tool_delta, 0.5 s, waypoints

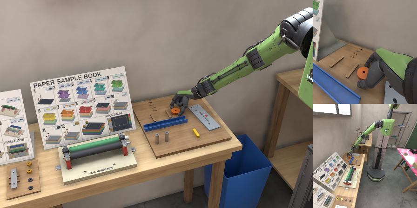R 85 1021 1372, -43 87 -26, -51 0 86, 35, tips 16 13 125, 15 81 125, 6 44 74, -10 40 66. Base. Camera 1052, -1 58 81, 100 1 0

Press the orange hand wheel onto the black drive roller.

R500501501500500500488t499508500i500491500m500500500r500500500 B500500500
